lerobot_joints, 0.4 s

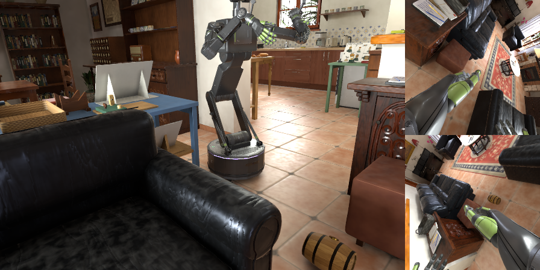R joints 57 34 -31 115 -128 84 -50, 549 -88 1180, 36 88 -29, 68 -47 -56, 24, tips 69 87 87, 31 122 115, 6 130 121, -20 122 116, -44 104 100. L joints 69 44 -48 114 60 -72 138, 553 88 1185, 36 -89 -29, -68 -46 57, 23, tips 68 -88 86, 31 -121 115, 5 -130 121, -20 -122 116, -44 -104 100. Torso joints 457. Base. Camera 1862 -1248 1135, -85 42 -33, 46 89 -4
{"right_j1.pos": 56.9, "right_j2.pos": 33.8, "right_j3.pos": -30.5, "right_j4.pos": 115.4, "right_j5.pos": -128.2, "right_j6.pos": 84.4, "right_j7.pos": -49.8, "right_grip.pos": 24, "right_thumb_x.pos": 68.6, "right_thumb_y.pos": 87.4, "right_thumb_z.pos": 86.7, "right_index_x.pos": 30.9, "right_index_y.pos": 122.0, "right_index_z.pos": 114.6, "right_middle_x.pos": 5.9, "right_middle_y.pos": 129.8, "right_middle_z.pos": 121.4, "right_ring_x.pos": -19.9, "right_ring_y.pos": 121.9, "right_ring_z.pos": 115.9, "right_little_x.pos": -44.2, "right_little_y.pos": 103.7, "right_little_z.pos": 100.1, "left_j1.pos": 69.1, "left_j2.pos": 44.0, "left_j3.pos": -47.6, "left_j4.pos": 114.0, "left_j5.pos": 59.7, "left_j6.pos": -72.1, "left_j7.pos": 138.2, "left_grip.pos": 24, "left_thumb_x.pos": 68.2, "left_thumb_y.pos": -87.9, "left_thumb_z.pos": 86.4, "left_index_x.pos": 30.6, "left_index_y.pos": -121.4, "left_index_z.pos": 114.6, "left_middle_x.pos": 5.5, "left_middle_y.pos": -129.9, "left_middle_z.pos": 121.0, "left_ring_x.pos": -19.9, "left_ring_y.pos": -122.2, "left_ring_z.pos": 115.9, "left_little_x.pos": -44.0, "left_little_y.pos": -103.7, "left_little_z.pos": 100.3, "t1.pos": 456.9, "forward.pos": 0.0, "left.pos": 0.0, "turn_left.pos": 0.0}

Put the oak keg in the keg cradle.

{"right_j1.pos": 56.9, "right_j2.pos": 33.8, "right_j3.pos": -30.5, "right_j4.pos": 115.6, "right_j5.pos": -128.2, "right_j6.pos": 84.5, "right_j7.pos": -49.7, "right_grip.pos": 24, "right_thumb_x.pos": 68.7, "right_thumb_y.pos": 88.2, "right_thumb_z.pos": 86.5, "right_index_x.pos": 31.1, "right_index_y.pos": 121.2, "right_index_z.pos": 114.3, "right_middle_x.pos": 5.9, "right_middle_y.pos": 130.0, "right_middle_z.pos": 121.3, "right_ring_x.pos": -20.0, "right_ring_y.pos": 122.1, "right_ring_z.pos": 115.8, "right_little_x.pos": -43.9, "right_little_y.pos": 103.2, "right_little_z.pos": 100.7, "left_j1.pos": 69.1, "left_j2.pos": 44.1, "left_j3.pos": -47.6, "left_j4.pos": 114.2, "left_j5.pos": 59.7, "left_j6.pos": -72.2, "left_j7.pos": 138.3, "left_grip.pos": 24, "left_thumb_x.pos": 68.5, "left_thumb_y.pos": -87.5, "left_thumb_z.pos": 86.7, "left_index_x.pos": 30.3, "left_index_y.pos": -121.0, "left_index_z.pos": 114.6, "left_middle_x.pos": 5.5, "left_middle_y.pos": -130.1, "left_middle_z.pos": 120.9, "left_ring_x.pos": -19.2, "left_ring_y.pos": -121.3, "left_ring_z.pos": 115.5, "left_little_x.pos": -44.5, "left_little_y.pos": -103.4, "left_little_z.pos": 99.8, "t1.pos": 456.9, "forward.pos": 97.2, "left.pos": 8.5, "turn_left.pos": -3.5}
